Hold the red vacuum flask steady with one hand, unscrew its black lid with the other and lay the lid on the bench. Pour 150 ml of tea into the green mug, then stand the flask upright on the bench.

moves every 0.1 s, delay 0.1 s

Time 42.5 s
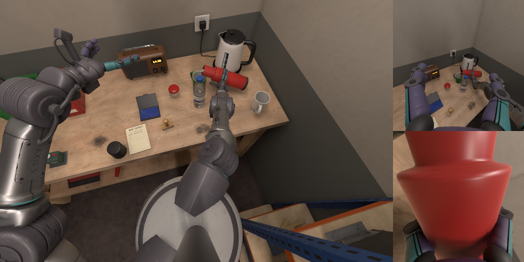C566 R535676411512500599528404497061t500462595i508535597m492535597e523634332 L457563321537525590593500462083t500550596i508451597m492451596e431581236

R500493500499500491500
R500495499499500493500
R500495499499500495500
R500495500500500496500
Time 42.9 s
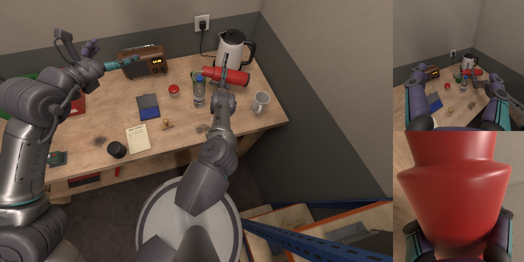C566 R535673411512500599516401498061t500462595i508535597m492535597e524630334 L457563321537525590593500462083t500550596i508451597m492451596e431581236

R500496500500500496500t500546483i500463490m500463490
R499497499499500496500
R499497499499500497500
R500496500500500497500
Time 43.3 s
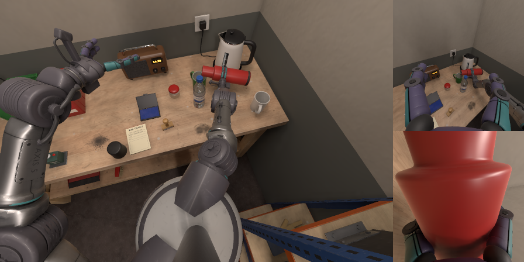C566 R535672411512500599511401499060t500462595i508534596m492534597e524629334 L457563321537525590593500462083t500550596i508451597m492451596e431581236

R500496500500500497500
R500496500499500497500
R500497499499500497500
R500497499500500497500
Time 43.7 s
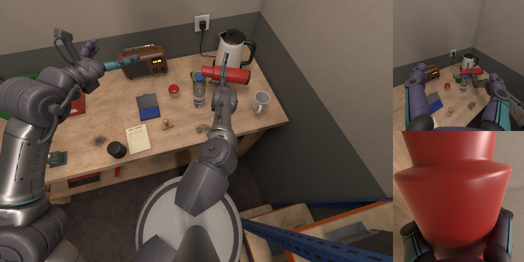C566 R535671411512500599507400499060t500462594i508533596m492533596e525627334 L457563321537525590593500462083t500550596i508451597m492451596e431581236

R499496500500500497500
R499496500499500497500
R500496499499500497500
R500496499500500497500
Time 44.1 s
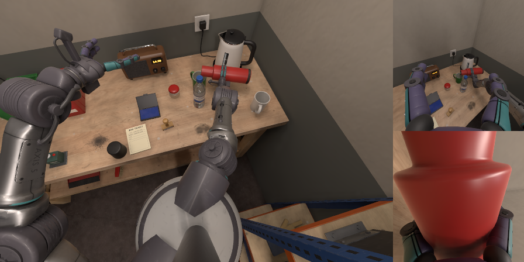C566 R535670411512500599504400500060t500462594i508533596m492533596e525626335 L457563321537525590593500462083t500550596i508451597m492451596e431581236

R500497500500500497500
R500497500
hold
hold
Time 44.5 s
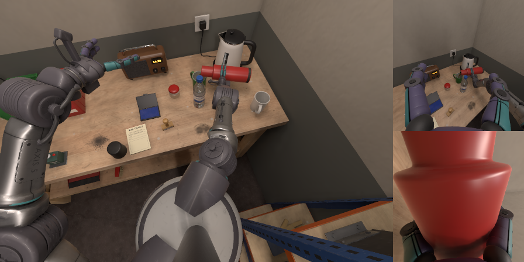C566 R535669411512500599501400500060t500462594i508533596m492533596e526625335 L457563321537525590593500462083t500550596i508451597m492451596e431581236

hold
hold
hold
hold
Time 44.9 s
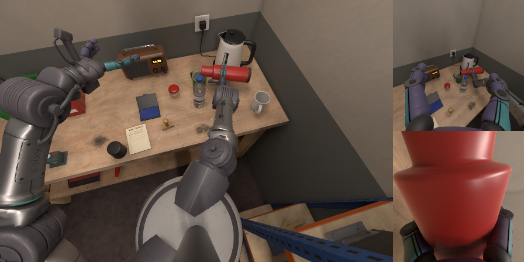C566 R535669411512500599501400500060t500462594i508533596m492533596e526625335 L457563321537525590593500462083t500550596i508451597m492451596e431581236

hold
hold
hold
hold
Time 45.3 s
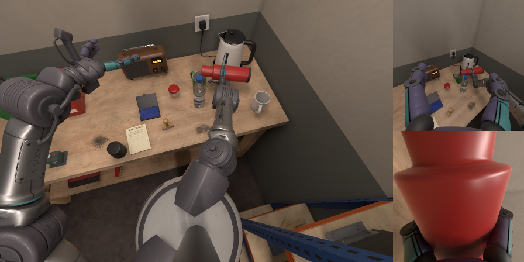C566 R535669411512500599501400500060t500462594i508533596m492533596e526625335 L457563321537525590593500462083t500550596i508451597m492451596e431581236

R500500499500500500500
R500500499500500501500
R500500500500500501500
R500499500
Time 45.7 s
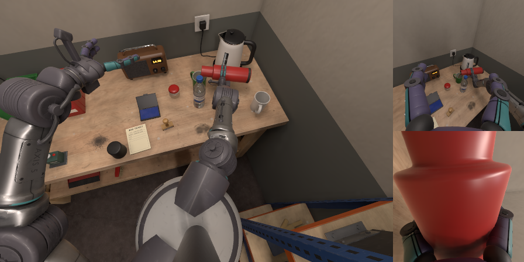C566 R535670411512500599502400500060t500462594i508533596m492533596e525626335 L457563321537525590593500462083t500550596i508451597m492451596e431581236

hold
hold
hold
hold
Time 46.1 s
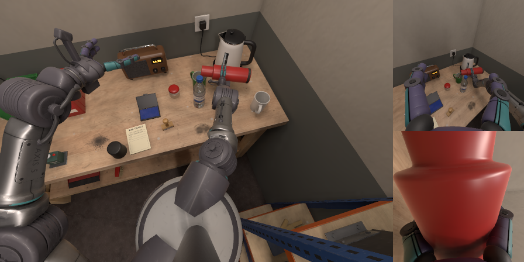C566 R535670411512500599503400499060t500462594i508533596m492533596e525626335 L457563321537525590593500462083t500550596i508451597m492451596e431581236

hold
hold
hold
hold
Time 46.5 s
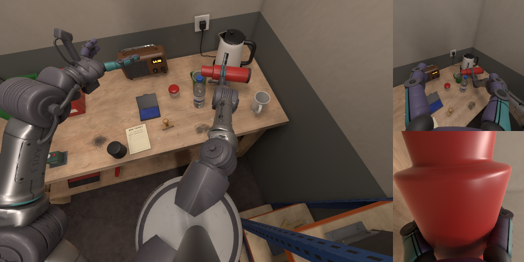C566 R535670411512500599503400499060t500462594i508533596m492533596e525626335 L457563321537525590593500462083t500550596i508451597m492451596e431581236

hold
hold
R500498499499500499500
R500497499499501498500
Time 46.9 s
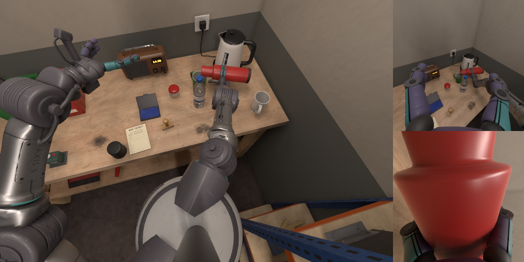C566 R535670411512500599503400499060t500462594i508533596m492533596e525626335 L457563321537525590593500462083t500550596i508451597m492451596e431581236

R500496499500501497500
R500496500500500497500
hold
hold
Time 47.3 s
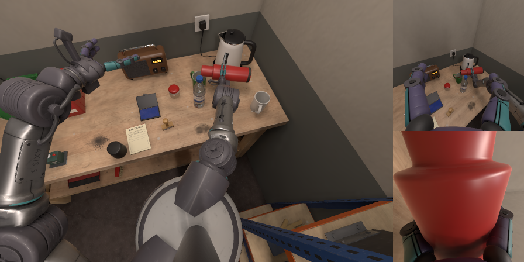C566 R535669411513500599500400500060t500462594i508533596m492533596e526625335 L457563321537525590593500462083t500550596i508451597m492451596e431581236

R499498499
hold
R500499500499500499500
R500499500
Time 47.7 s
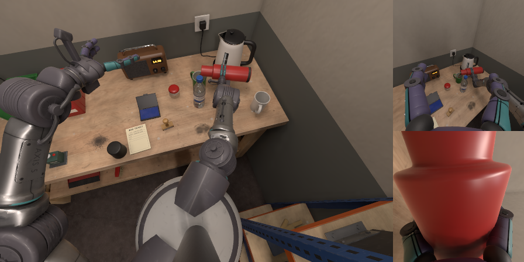C566 R535669411513500599500400500060t500462594i508533596m492533596e526624335 L457563321537525590593500462083t500550596i508451597m492451596e431581236

R500499499500500499500
hold
hold
hold
